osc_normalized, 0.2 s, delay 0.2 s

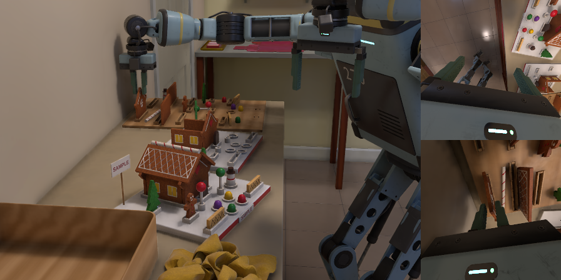R 634 -486 103, 0 0 -100, -89 45 0, 20. L 401 272 265, 0 0 -100, 64 -77 0, 110. Base. Camera 920 1105 501, -30 -89 -34, -95 32 -1

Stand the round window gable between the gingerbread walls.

[0.000, 0.001, 0.003, -0.008, -0.011, 0.001, 0.86, 0.000, 0.000, 0.000, 0.000, 0.000, 0.000, -1.00, 0.000, 0.000, 0.000]
